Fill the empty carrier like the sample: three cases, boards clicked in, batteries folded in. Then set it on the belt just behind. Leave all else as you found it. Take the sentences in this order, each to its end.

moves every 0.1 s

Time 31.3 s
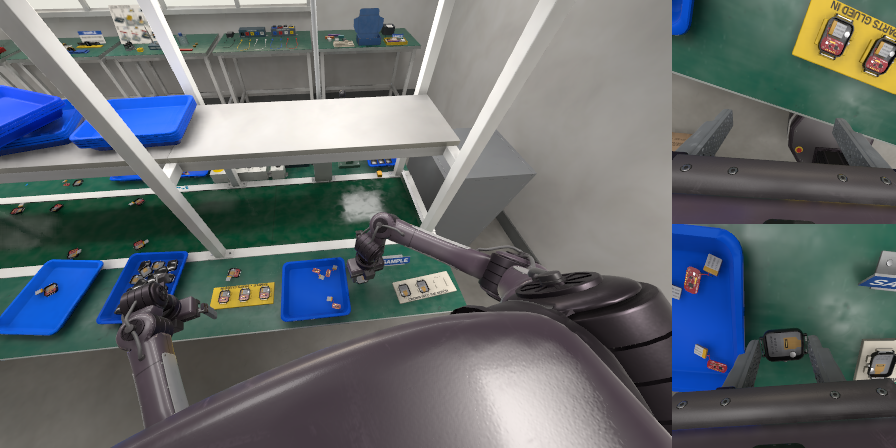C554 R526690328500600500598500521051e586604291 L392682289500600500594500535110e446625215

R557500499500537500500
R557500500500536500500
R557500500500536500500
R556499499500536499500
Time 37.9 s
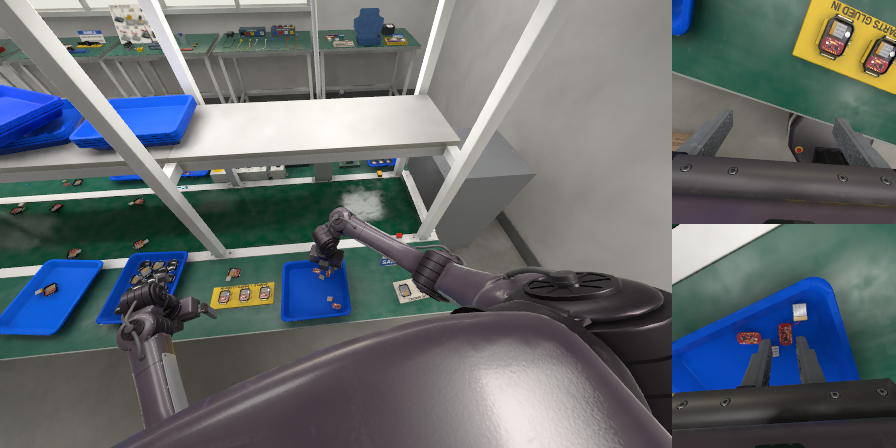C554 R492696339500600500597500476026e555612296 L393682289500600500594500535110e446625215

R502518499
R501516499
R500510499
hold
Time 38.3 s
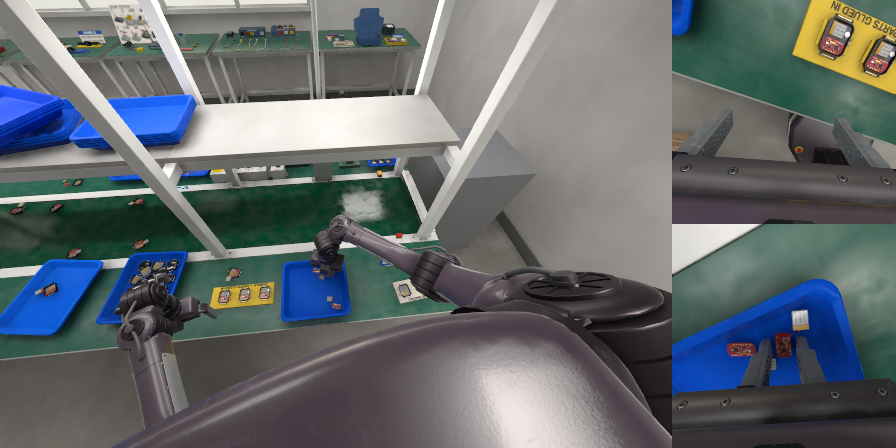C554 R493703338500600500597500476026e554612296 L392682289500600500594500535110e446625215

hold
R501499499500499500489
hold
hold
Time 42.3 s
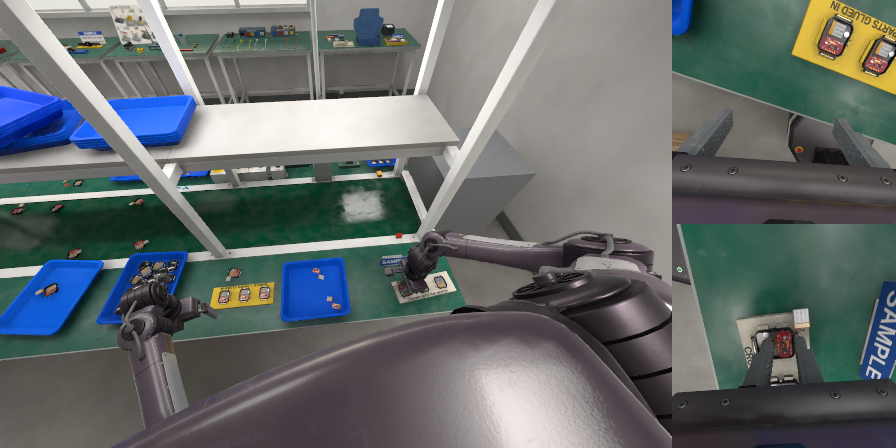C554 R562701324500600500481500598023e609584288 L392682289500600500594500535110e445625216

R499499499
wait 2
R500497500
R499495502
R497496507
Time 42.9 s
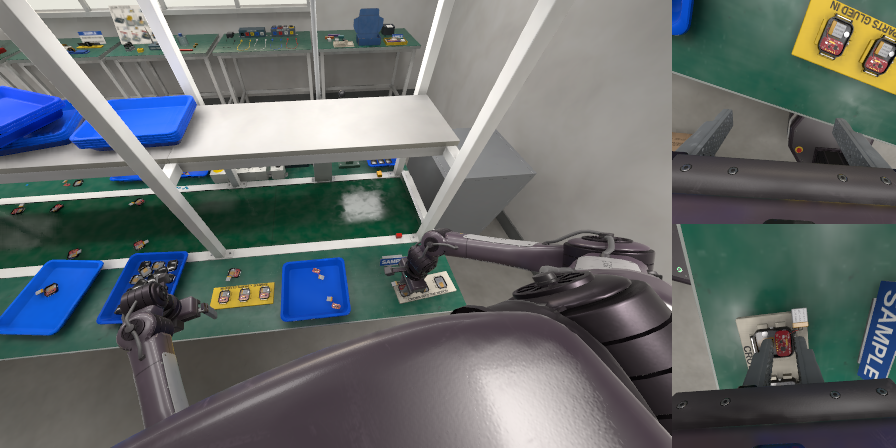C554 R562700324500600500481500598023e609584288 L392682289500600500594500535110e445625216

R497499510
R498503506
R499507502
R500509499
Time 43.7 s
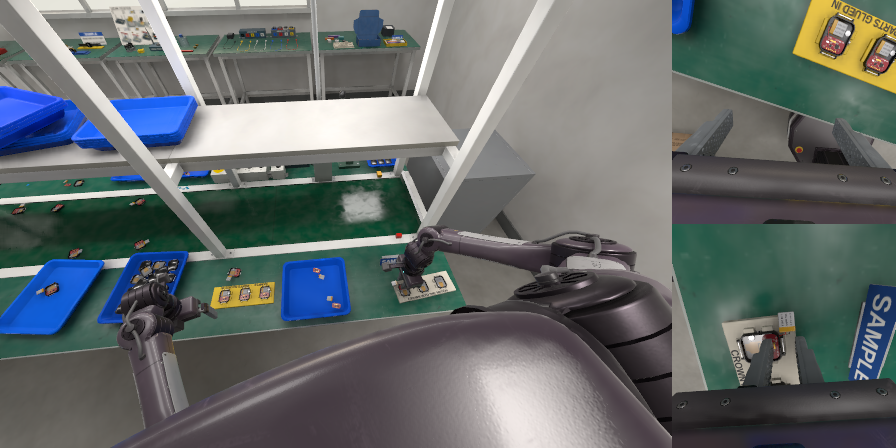C554 R562702329500600499481501598024e606587291 L392682290500600500594500535110e445625217

R500511498
R500513498
hold
hold
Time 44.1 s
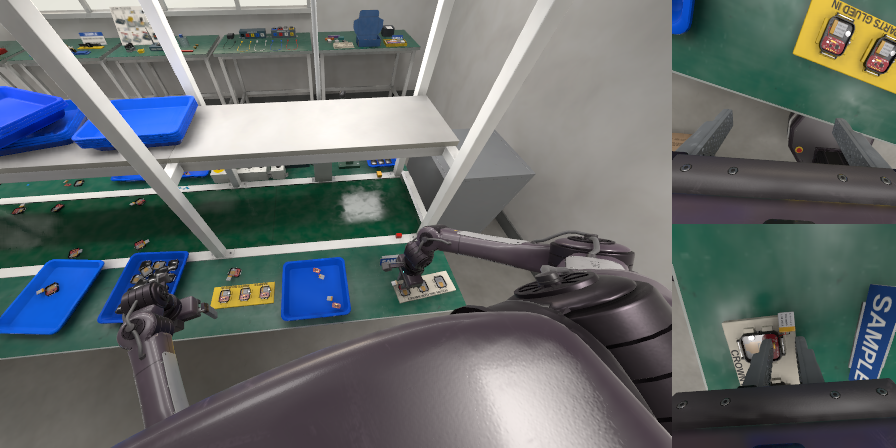C554 R562702329501600499481501598024e606587291 L392682290500600500594500535110e445625217

hold
R500515498
R500516498
R500517498
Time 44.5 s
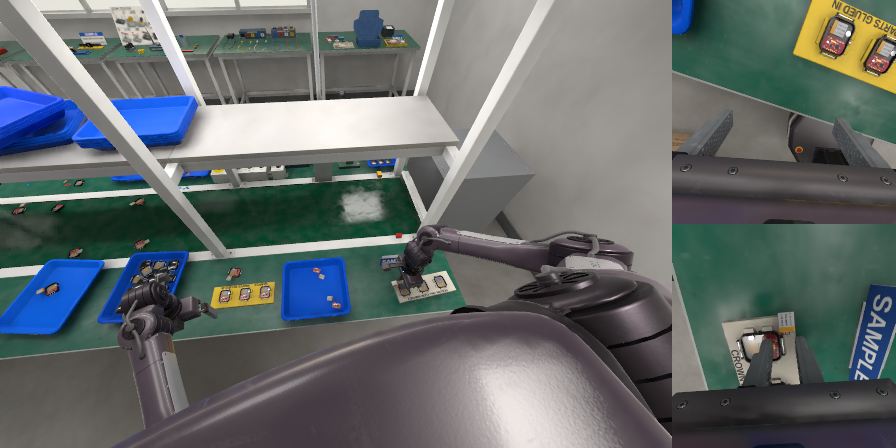C554 R562702329501600498481502598024e606587291 L392682290500600500594500535110e445625217

hold
hold
R500519498
R500520498
hold
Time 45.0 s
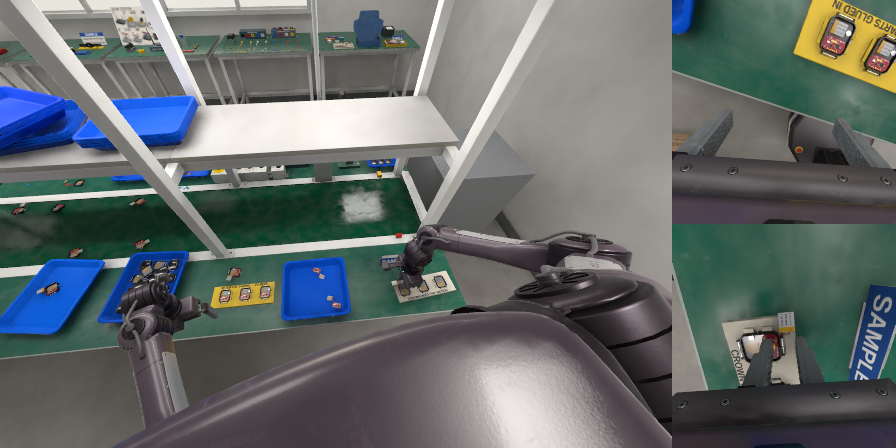C554 R562702329501600498481502598024e606587292 L392682290500600500594500535110e446625218

R500521498
hold
hold
R500509498
R499499498
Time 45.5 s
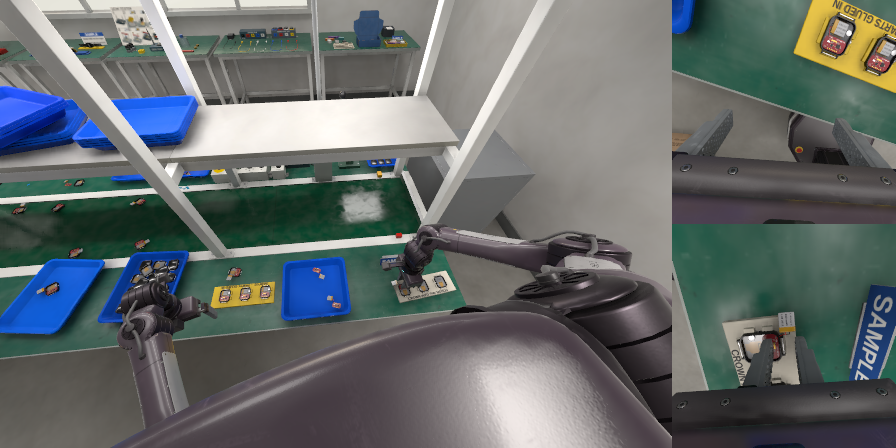C554 R562702329501600498481502598023e606587291 L392682290500600500594500535110e445625217

R491493498
R484489497
R480491496
R481496496
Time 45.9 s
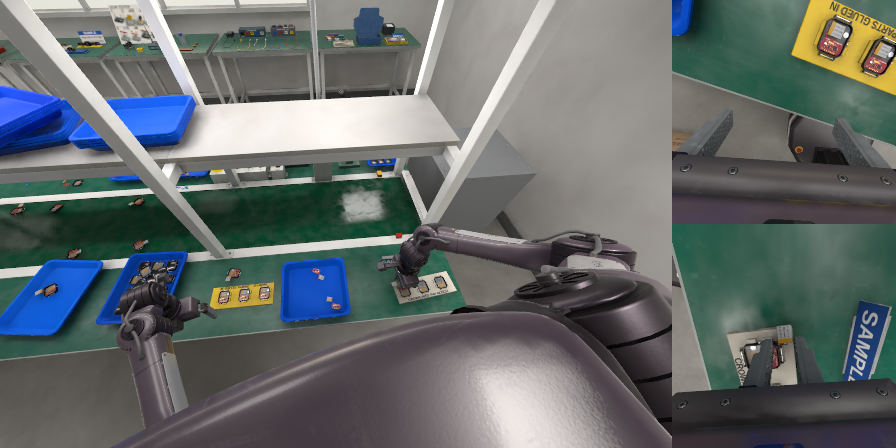C554 R555699327500600500481500598023e605587290 L392682289500600500594500535110e445625215

R488499498
hold
hold
hold
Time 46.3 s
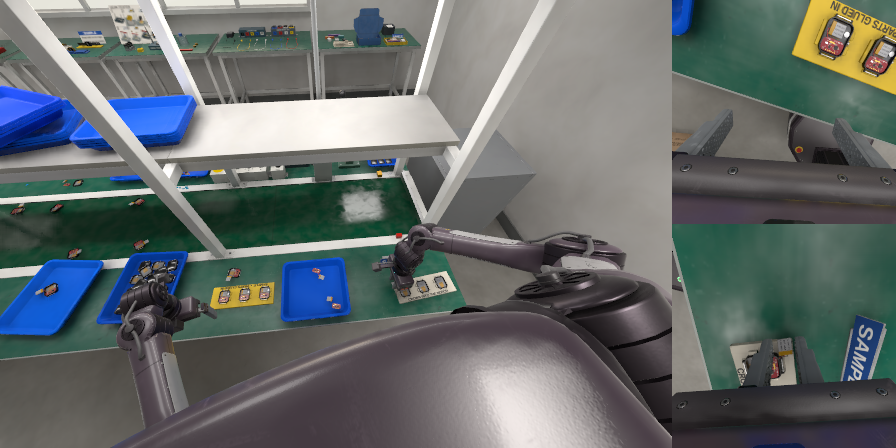C554 R553699327500600500481500598023e604588290 L392682289500600500594500535110e445625215

hold
hold
R499504499501499500500
R499509499501498500500
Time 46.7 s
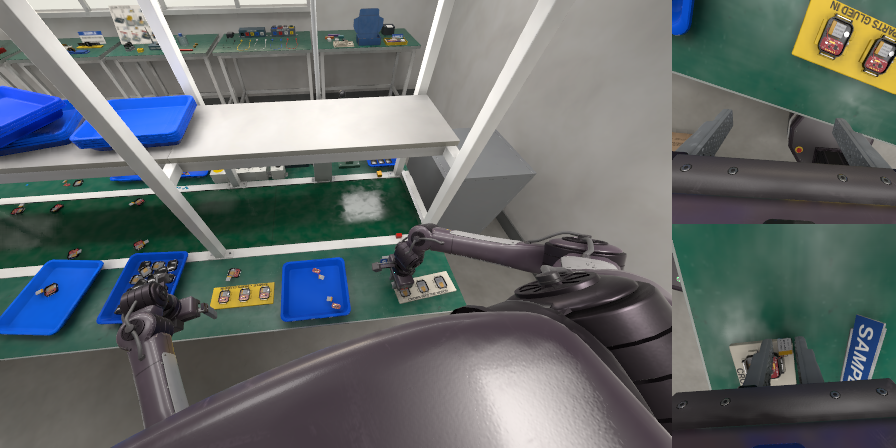C554 R553699327500600500481500598023e604588290 L392682289500600500594500535110e445625216

R499510498
R499507499
R500504499
hold
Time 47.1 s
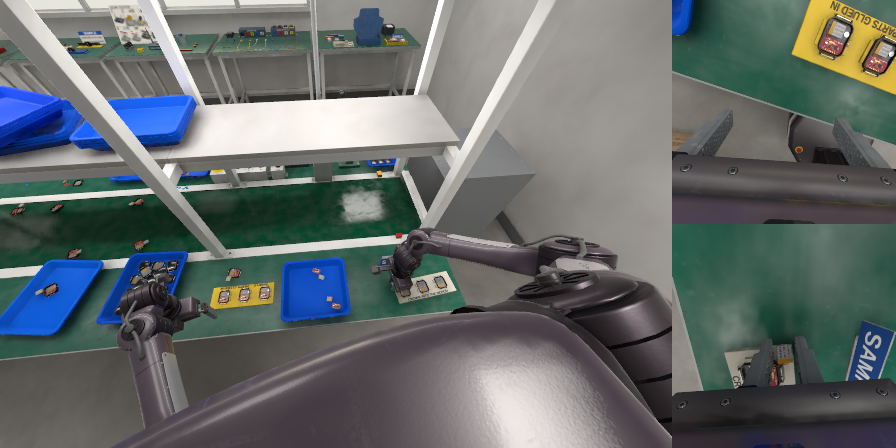C554 R552703327500600501480499598023e603590290 L392682289500600500594500535110e445625216

hold
R500499499500500500490
hold
hold
R499500499
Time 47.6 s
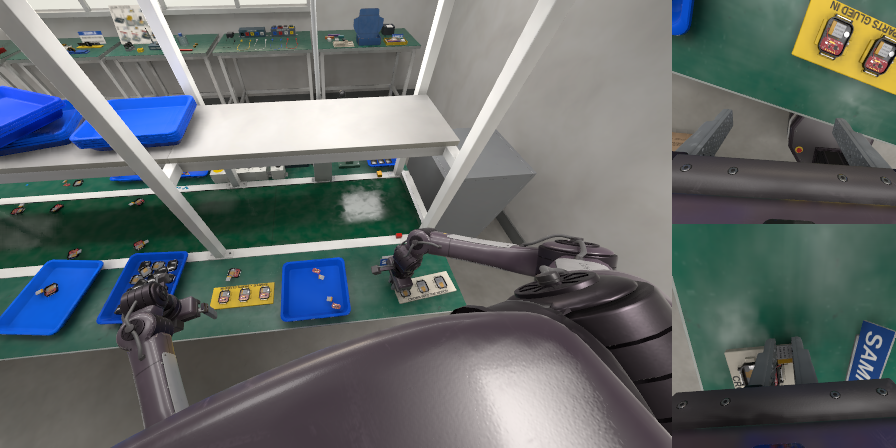C554 R553703327500600500480500598016e603590290 L392682289500600500594500535110e445625216

hold
hold
R500500499500500500497
hold
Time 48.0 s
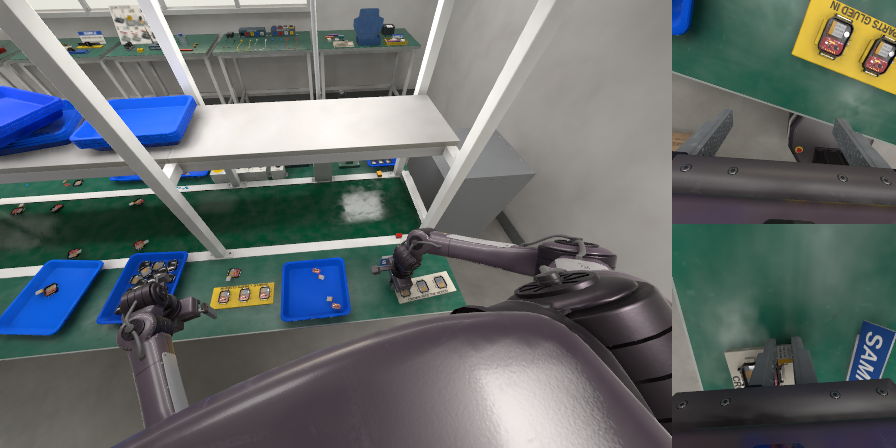C554 R552703327500600500480500598016e603590290 L392682289500600500594500535110e445625216

R499497499
R499493499
R500489499
R500485499
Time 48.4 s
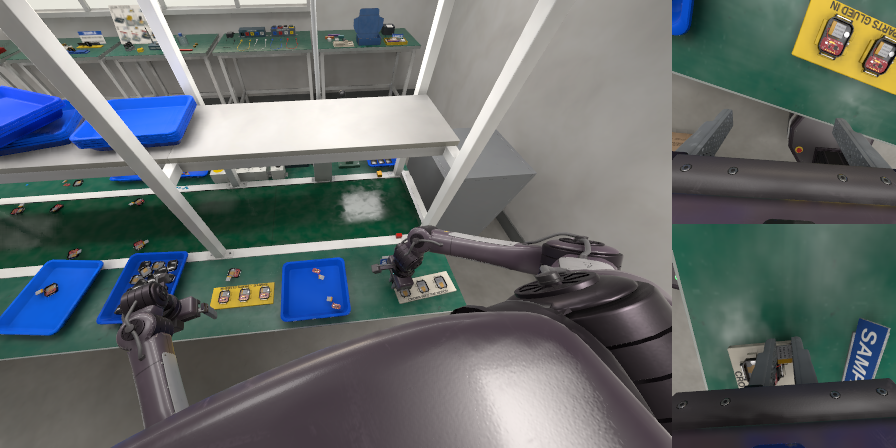C554 R552700327500600500480500598016e604589290 L392682289500600500594500535110e445625216

R500487499
hold
R500498499
hold
hold
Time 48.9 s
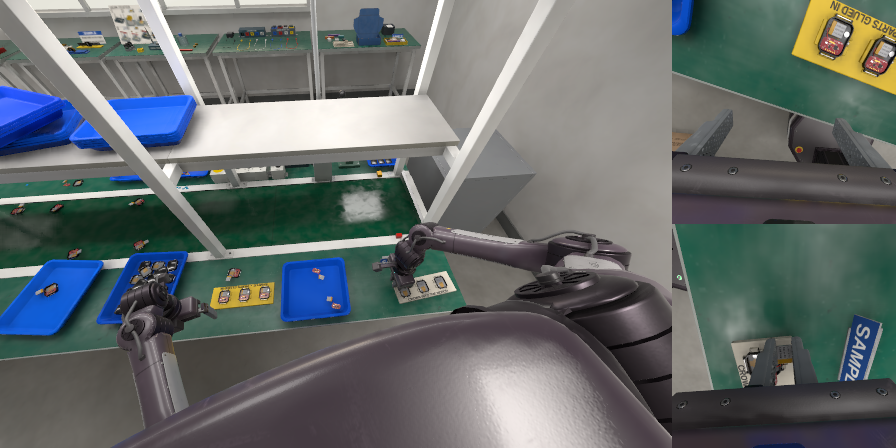C554 R552697327500600500480500598016e605587290 L392682289500600500594500535110e445625216

R502499498500510500500
R504499498500522500500
R506500497500530500500e502499498
R507500496500535500500
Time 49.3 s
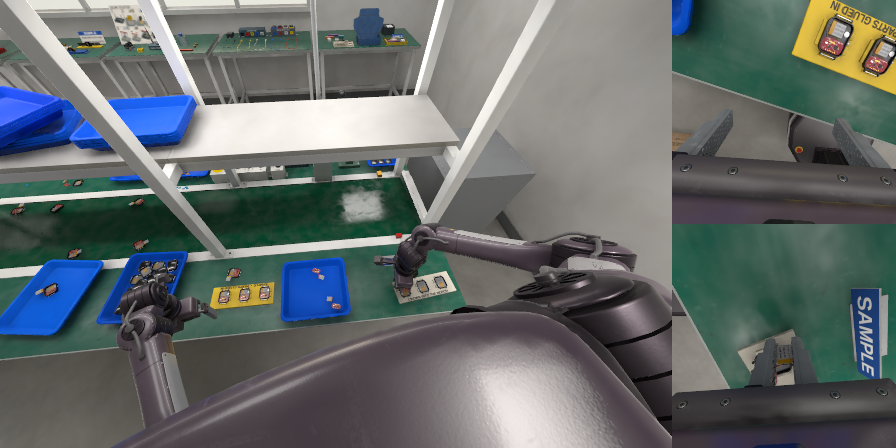C554 R555697326500600500515500599016e606587289 L392682289500600500594500535110e445625216

R508499496500536500500
R508499496500537500500
R507499497500537500500
R507499497500537500500
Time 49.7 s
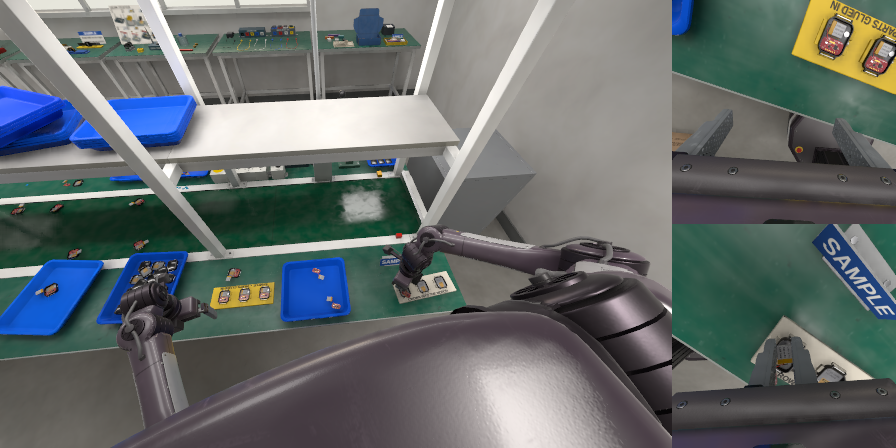C554 R558697325500600500565500576016e608587286 L392682289500600500594500535110e445625216

R508499497500537500500
R508500496500537500500
R507500496500537500500
R507499496500537500500
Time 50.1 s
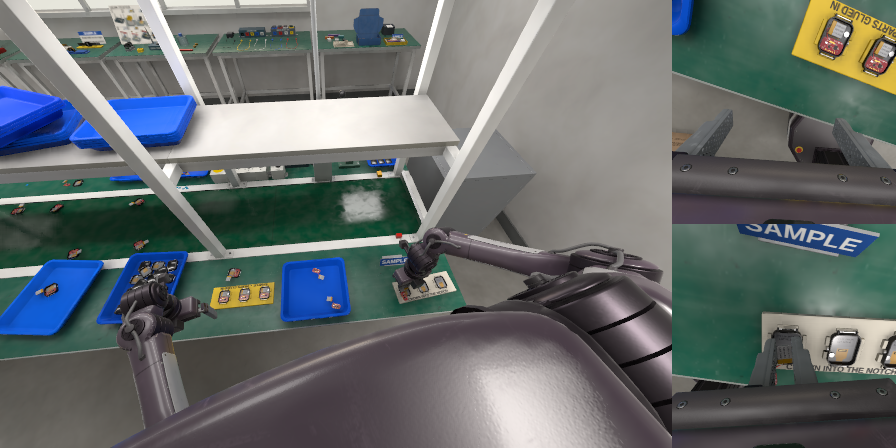C554 R561697324500600500596500529016e610586283 L392682289500600500594500535110e445625216

R507499497500537499500
R508499497500537499500
R508499496500537500500
R508499496501537500500
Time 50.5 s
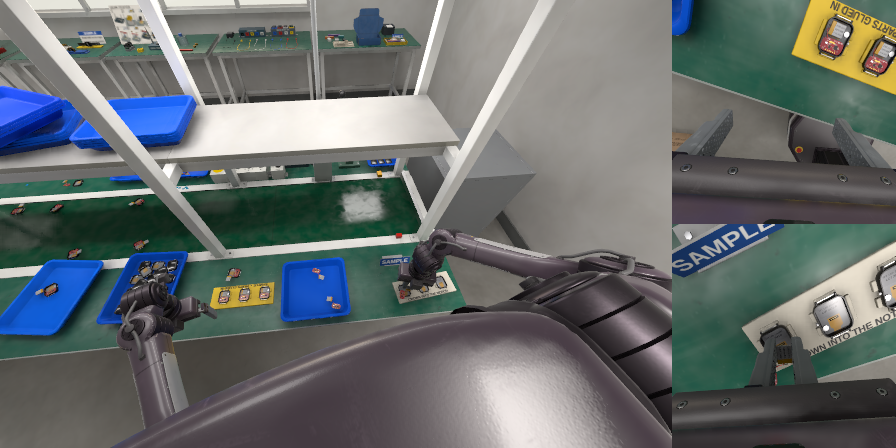C554 R565697323500600500596500473016e611587280 L392682289500600500594500535110e445625216

R507500496501537500500
R507500496500537500500e502500495
R508499496500537500500
R508499497500536500500
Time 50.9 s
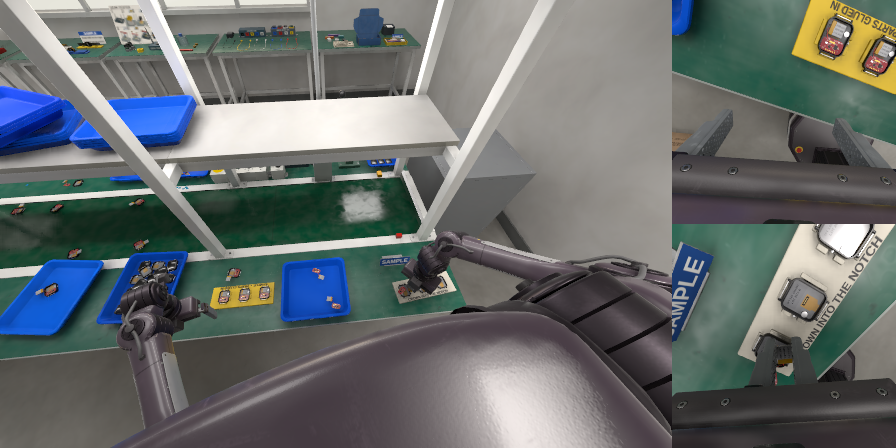C554 R568697322500600500572500430016e612586277 L392682289500600500594500535110e445625216

R506499497500532500500
R504499497500527500500e498513483
R503499498500524500500e490529467
R504499497500522500500e483535461
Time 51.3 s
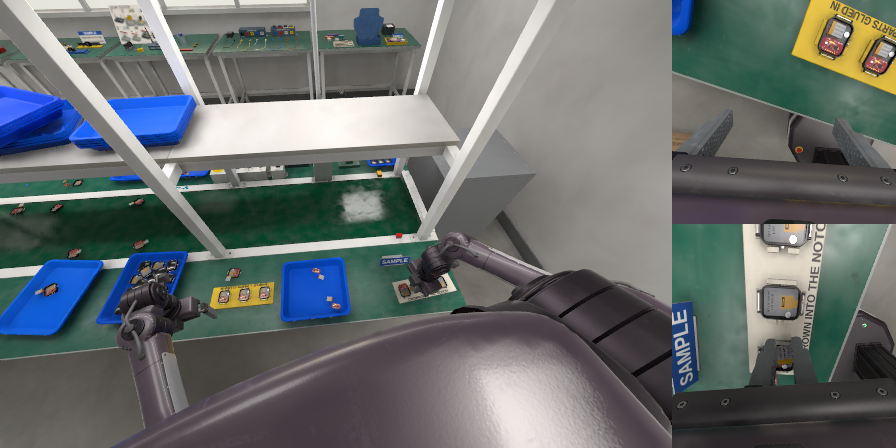C554 R570697321499600500531500405016e611592268 L392682289500600500594500535110e445625216

R505499496500518499500e481530466
R504500498500510499500e488518482
Re495506495
hold
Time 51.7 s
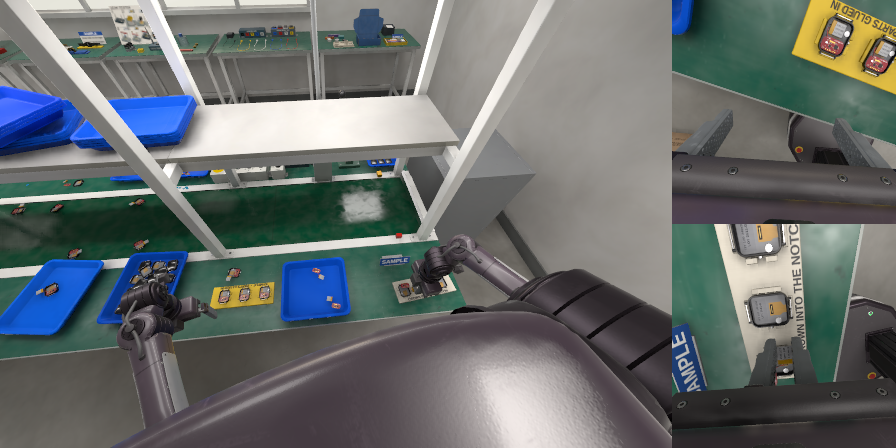C554 R572698321500600500519500402016e606600259 L392682289500600500594500535110e445625216

hold
R499499499
hold
R499502499
R499508499501499500500e495506498
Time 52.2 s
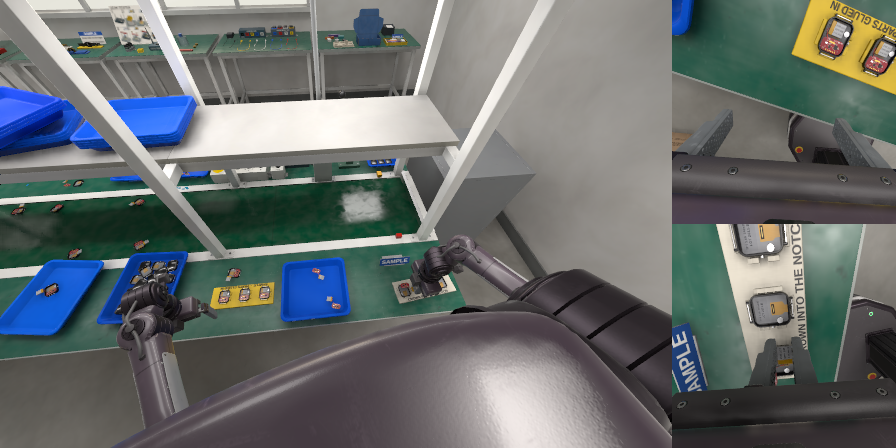C554 R572698321500600500519500402016e606601259 L392682289500600500594500535110e445625216

R499510499e493509496
R499508499500500500508e492509496
R500505499e493507497
Re494506496
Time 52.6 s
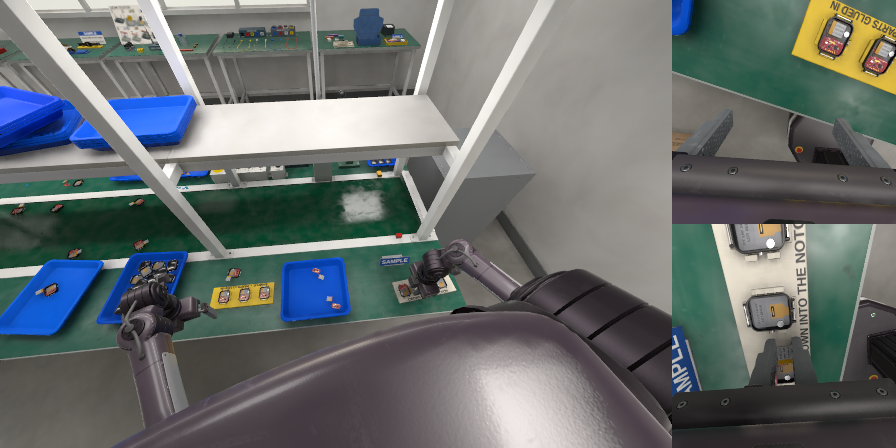C554 R572702321500600500520500402016e603604257 L392682289500600500594500535110e445625216

hold
hold
hold
hold
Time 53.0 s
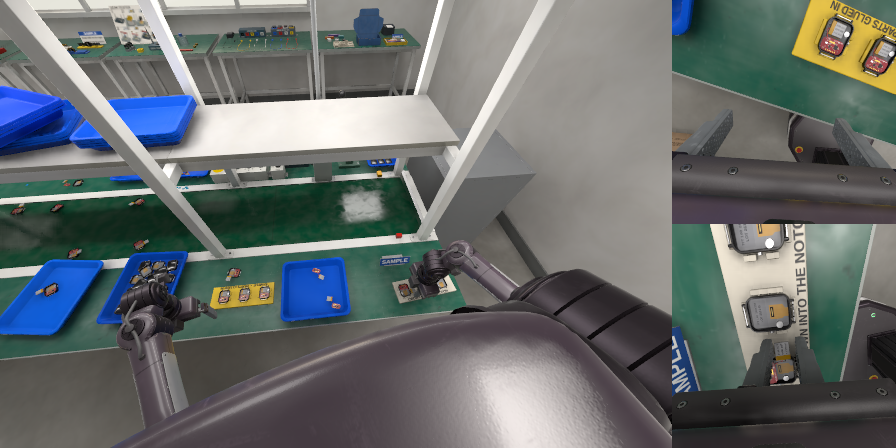C554 R572702321500600500520500402024e602604256 L392682289500600500594500535110e445625216

hold
hold
hold
R495493502e493506498
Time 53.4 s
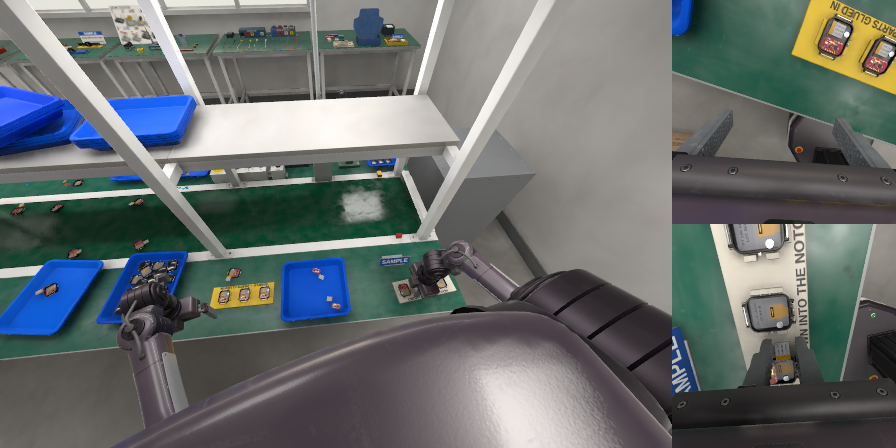C554 R572702321500600500520500402024e602604256 L392682289500600500594500535110e445625216

R489488506500499500500e485513497
R480491512e476520501
R475497515500498500500e471522506
R479501512e476517506
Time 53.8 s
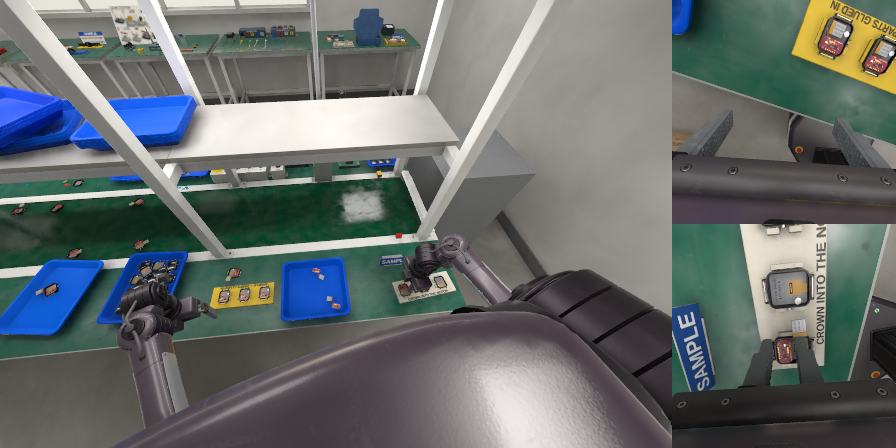C554 R564699326500600500522500402024e593612257 L392682289500600500594500535110e445625216

R487504507e484510504
R495507503e490506500
R499508499e494504498
R500509498e495503498
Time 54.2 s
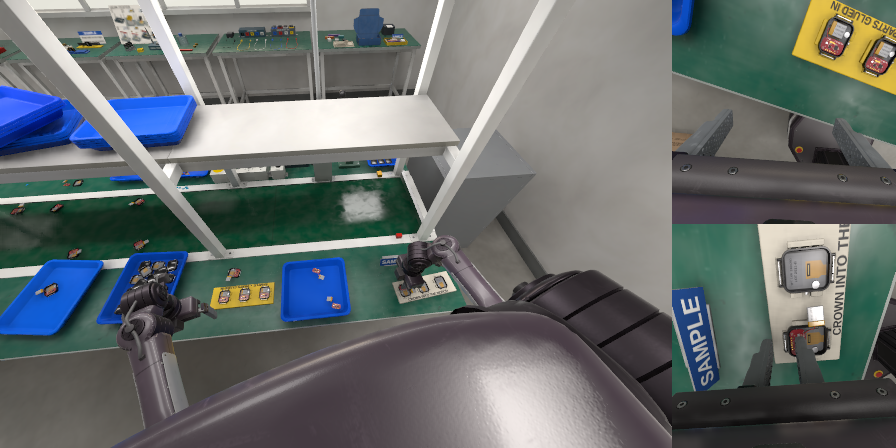C554 R561701328500600500522500402024e588615257 L392682289500600500594500535110e445625216

R500510499e495503498
hold
R500509498
hold
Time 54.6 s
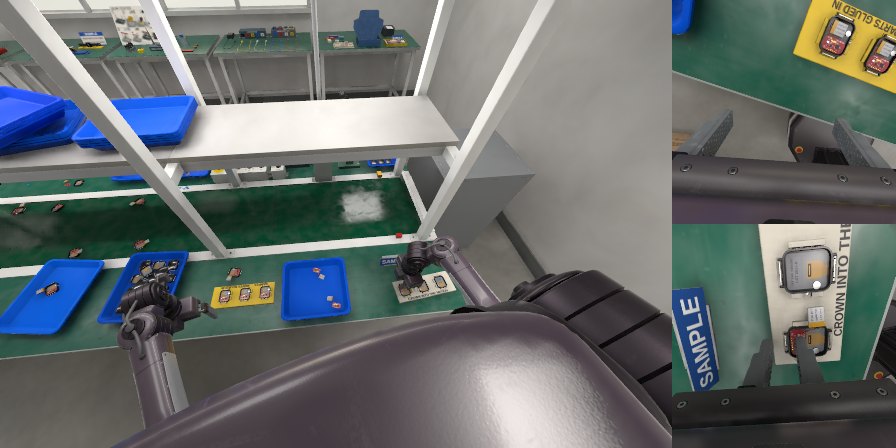C554 R561702329501600500522500402024e586616258 L392682290500600500594500535110e445625217

hold
hold
hold
hold
R499492498e492504489
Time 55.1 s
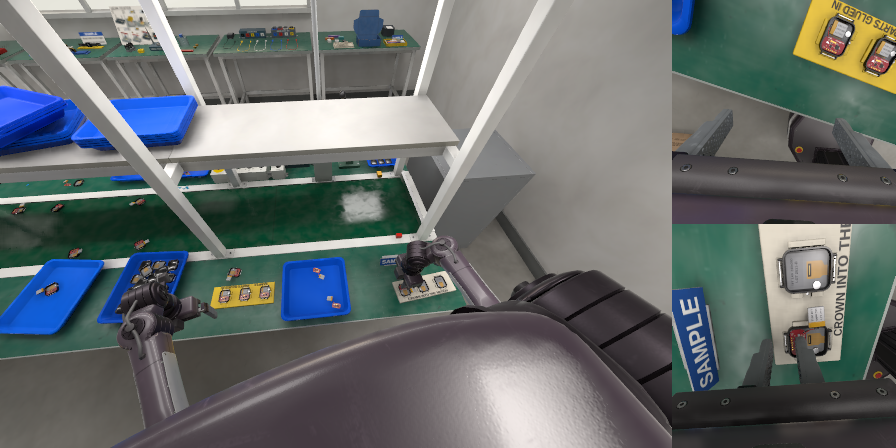C554 R561702329501600499522499402024e586616258 L392682290500600500594500535110e445625217

R495477497501502501500e476512483
R481470494502505500503e457517480
R464474487501508500500e442517477
R452484483501510500500e448510474
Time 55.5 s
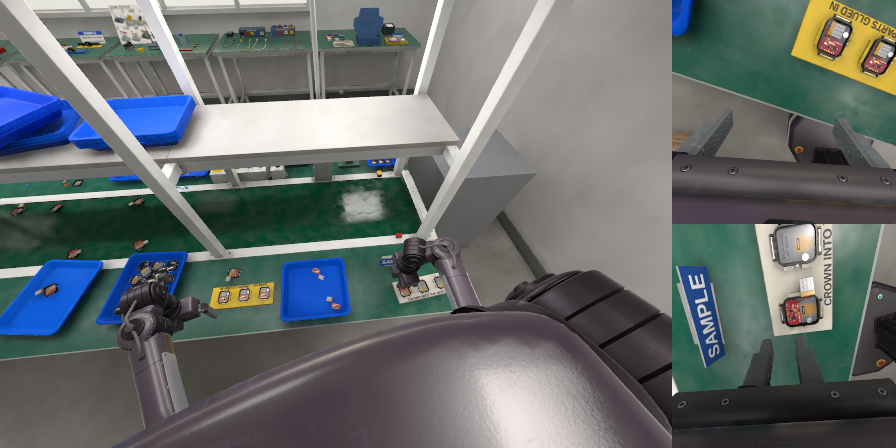C554 R555693326500600500517500401024e567623248 L392682289500600500594500535110e445625215

R446494482500510499500e471502474
R446499482500510499500e491498478
R446500483500510500500e502497485
R446500483500510500500e506498495
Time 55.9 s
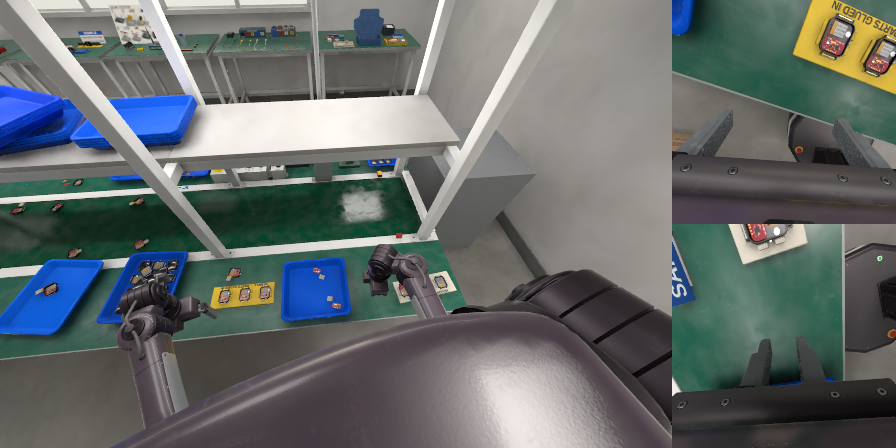C554 R529691318500600500500500400027e561623239 L392682289500600500594500535110e446625216

R446500483501510500500e507499503
R447501483501510501500e505501509
R449504484501509501500e499503514
R462510488500506500500
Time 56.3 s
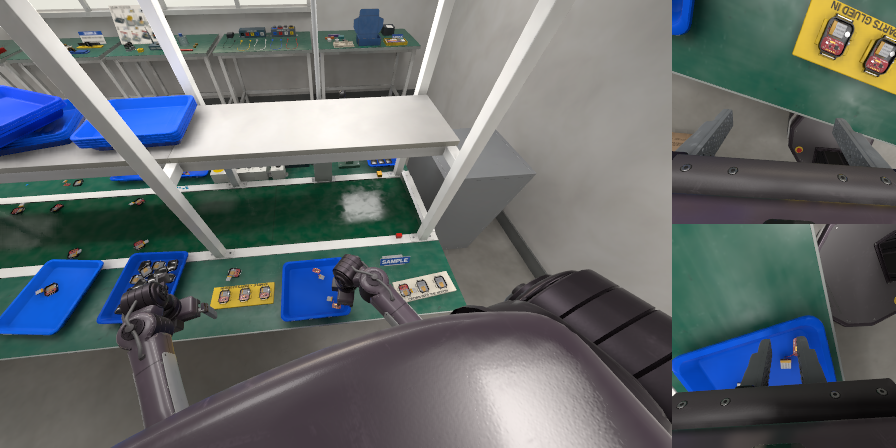C554 R505691311500600500486500401027e563623242 L392682289500600500594500535110e445625216

R477514492500503500500
R489510496
hold
hold
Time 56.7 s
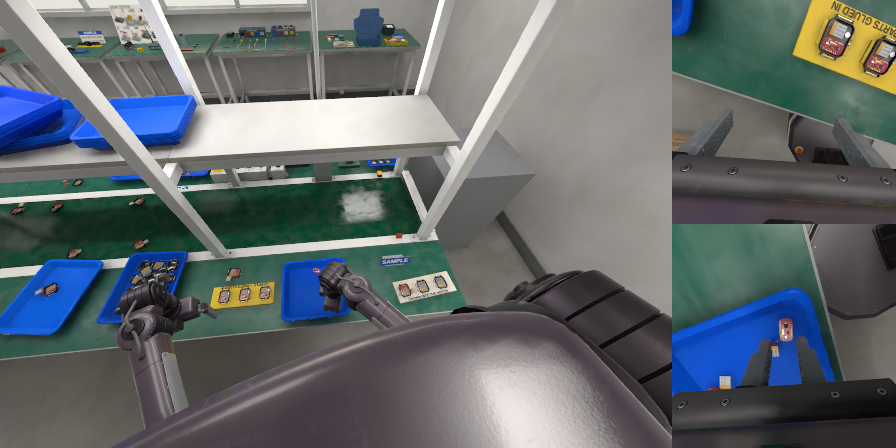C554 R499696309501600500483500401027e562624246 L392682289500600500594500535110e446625216

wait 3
R501500500
hold
R501500500
hold
hold
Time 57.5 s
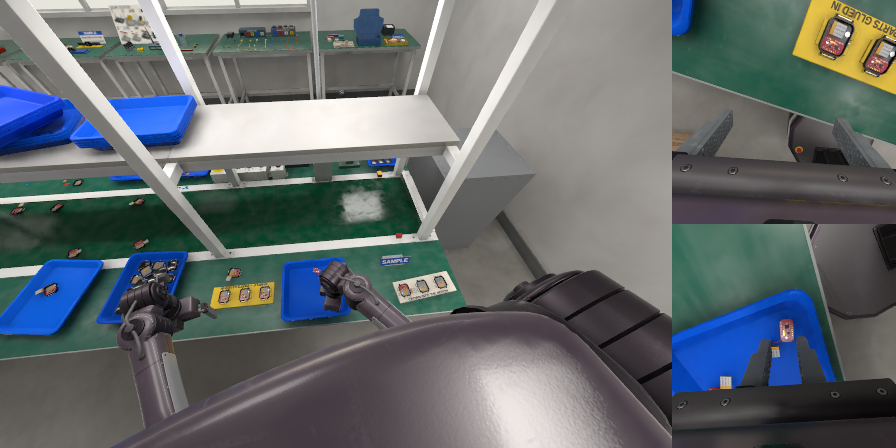C554 R499696309500600500483500401027e562624246 L392682289500600500594500535110e446625216

hold
R500500500500490500500
R499500501500479500500
R499499501500472500500
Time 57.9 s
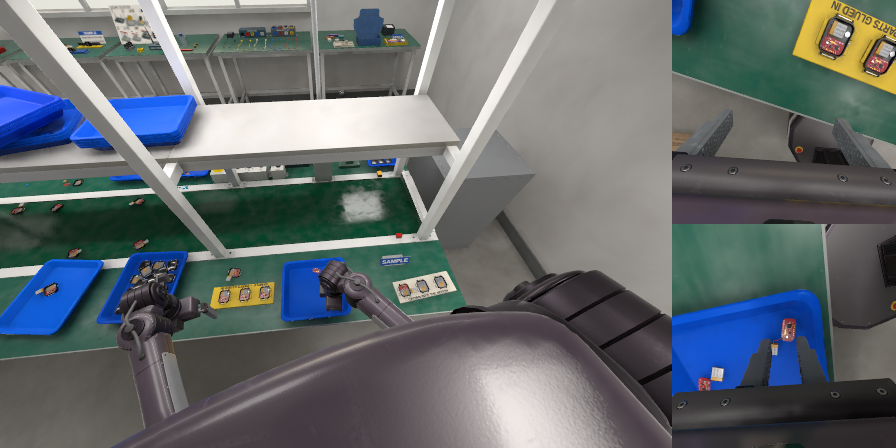C554 R499696309500600500504500400027e562624247 L392682289500600500594500535110e446625216

R499499501500468500500
R499499502500465500500
R498500502500463500500
R498500501500463500500
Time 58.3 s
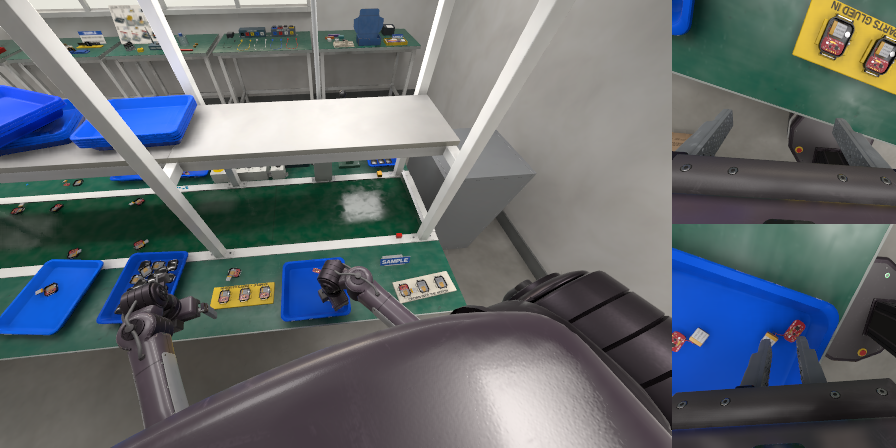C554 R498696310501600501555500417027e562624250 L392682289500600500594500535110e446625216

R499500501500463500500
R499499502499463500500e498500514
R498499502499463501500
R498499502500463501500
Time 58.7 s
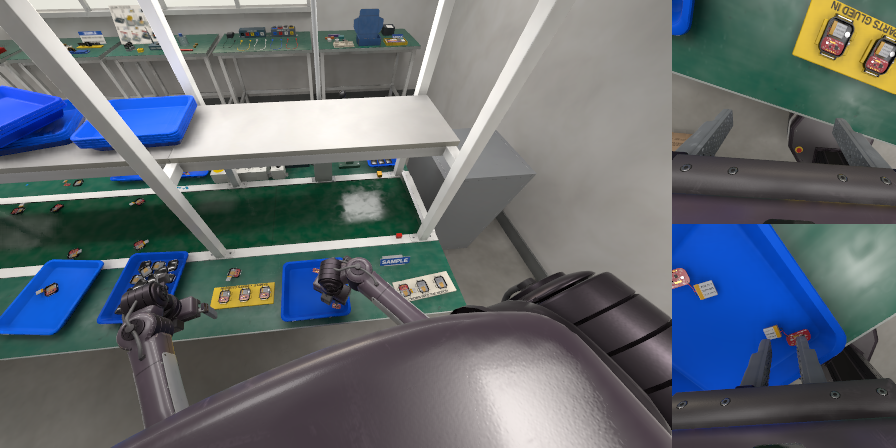C554 R497696311500600500592500460027e561624255 L392682289500600500594500535110e446625216

R498500501500463500500
R499500501500463500500
R498499502500463500500
R498499502500463500500e499498523
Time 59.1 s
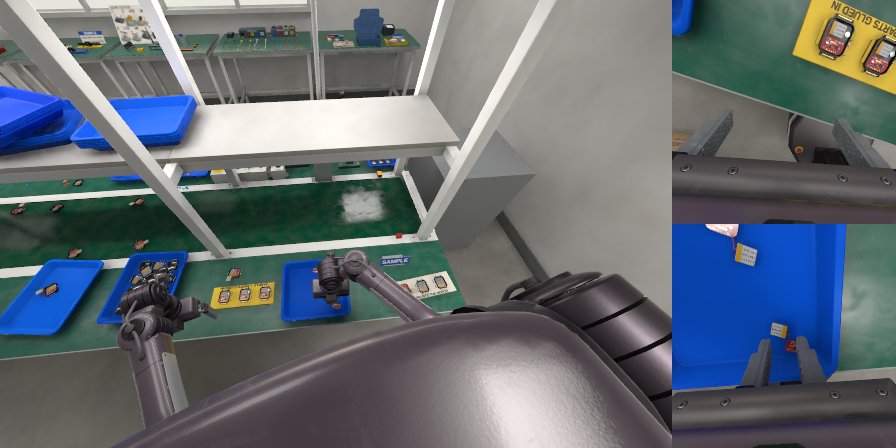C554 R496696312500600501599500516027e562624262 L392682289500600500594500535110e446625216

R498500501500464500500
R499500501500464500500
R499499501499463500500
R499499501500463500500
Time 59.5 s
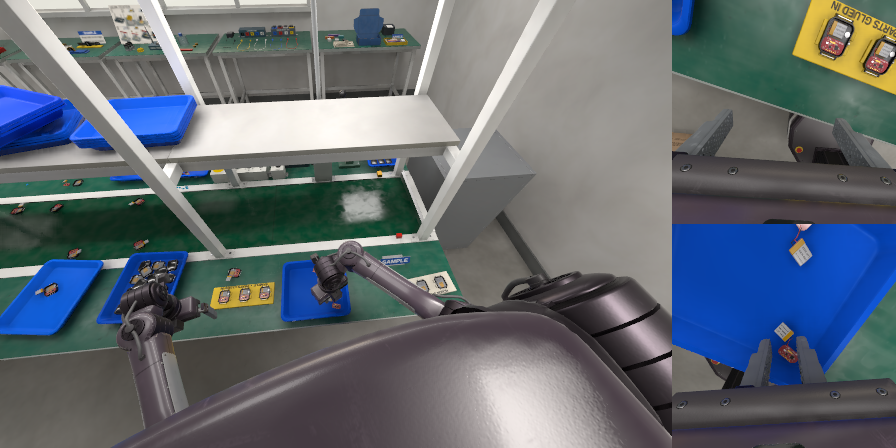C554 R495696313500600500579500561027e563622272 L392682289500600500594500535110e446625216

R498500502500463500500
R498500501500466500500
R499499501500470500500
R499499501500475500500
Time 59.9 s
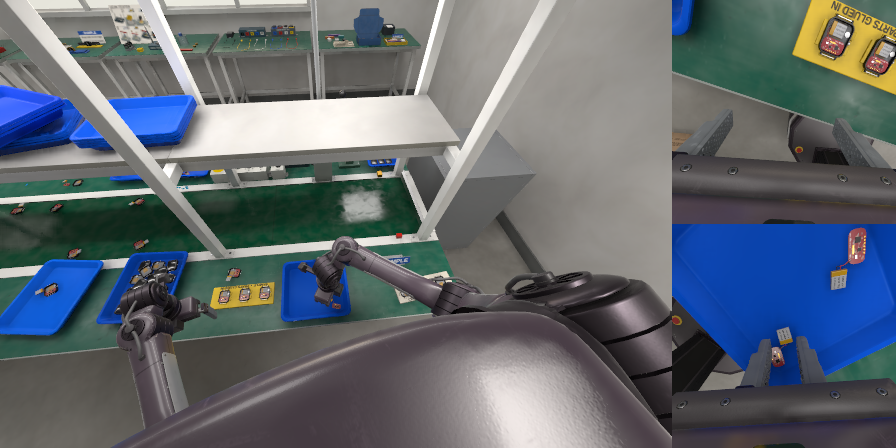C554 R494696314500600500534500594027e564619281 L392682289500600500594500535110e446625216

R500499501500480500500
R500499500500488500500
R500500499
hold
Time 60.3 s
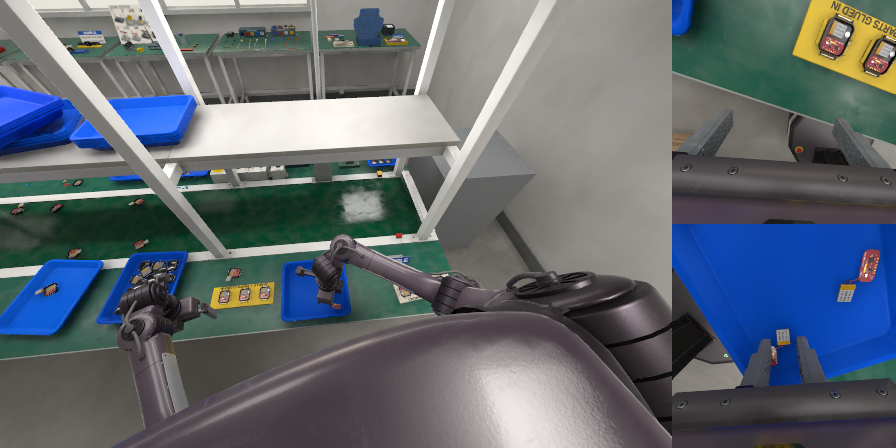C554 R494696314500600500519500598027e564617284 L392682289500600500594500535110e446625216

hold
R500509499500500500500
R499518499500499500500
R500518499
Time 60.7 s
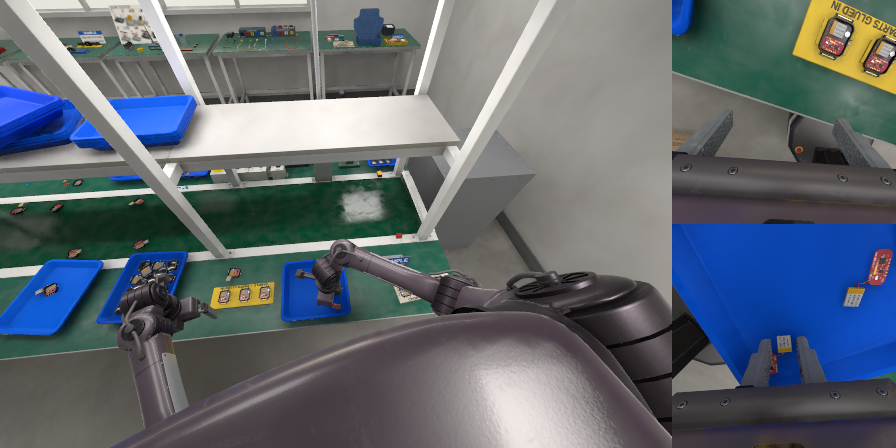C554 R493701314500600500518500598027e564617285 L392682289500600500594500535110e446625216

R501513499
R501506499
hold
hold
R500500500500500500487
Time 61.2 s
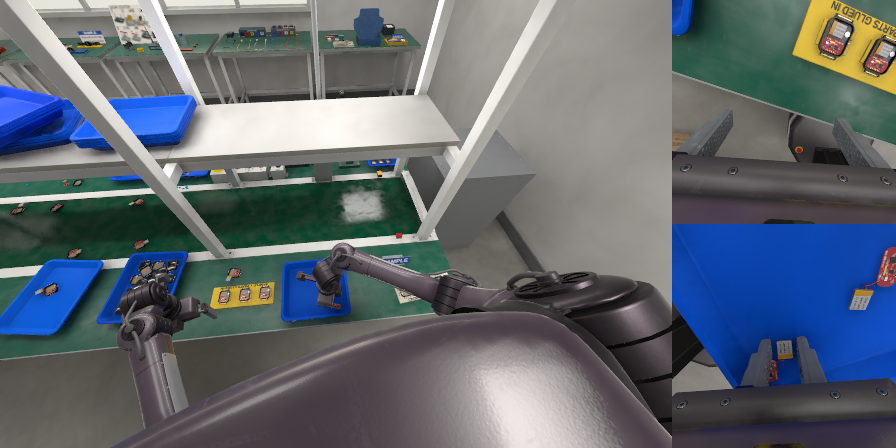C554 R493704314500600500518500598027e564617285 L392682289500600500594500535110e446625216

hold
hold
R501499499
hold
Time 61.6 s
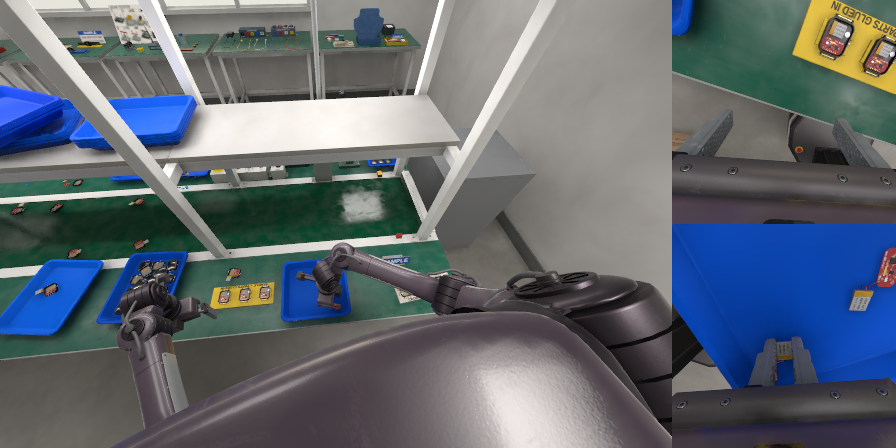C554 R493704314500600500518500598016e564617285 L392682289500600500594500535110e446625216

hold
R500500499500500500497
hold
hold
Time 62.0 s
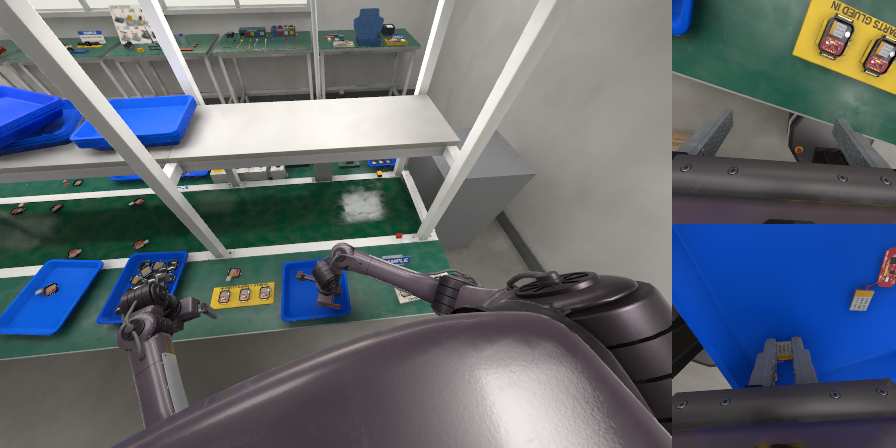C554 R493704314500600500518500598016e564617285 L392682289500600500594500535110e446625216

R501483499500503500500
R504468500500508500500
R518468501500520500500e507503488
R532476503500533500500
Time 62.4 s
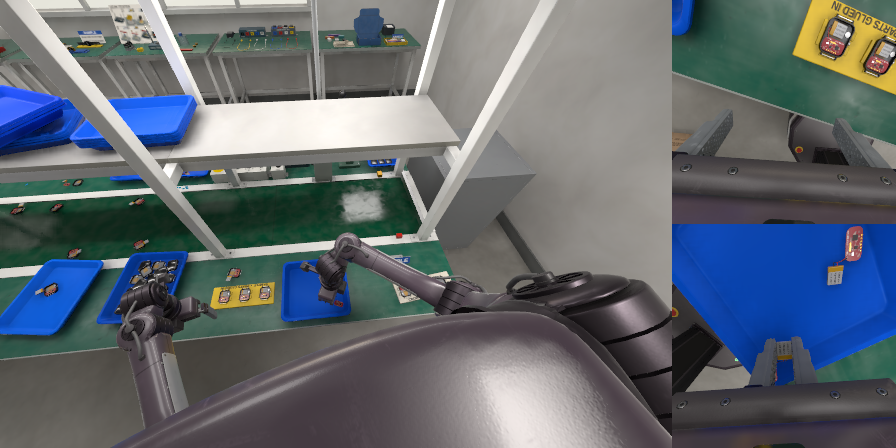C554 R498693314500600500539500592016e566618281 L393682289500600500594500535110e446625216

R543487504500538500500
R548496504500539500500
R549500504500539500500
R548500505500539500500
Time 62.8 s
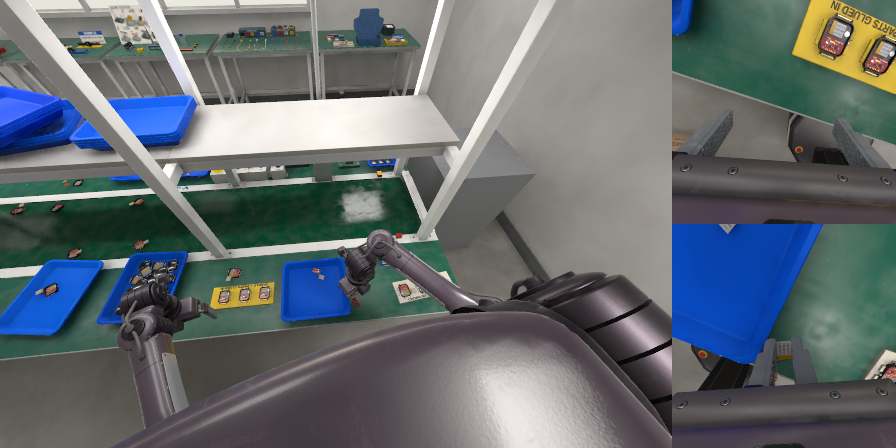C554 R518691316499600500584500554016e577618271 L392682289500600500594500535110e445625216

R547500505500538499500
R547500504500538499500
R547500504500538500500
R547500504500538500500
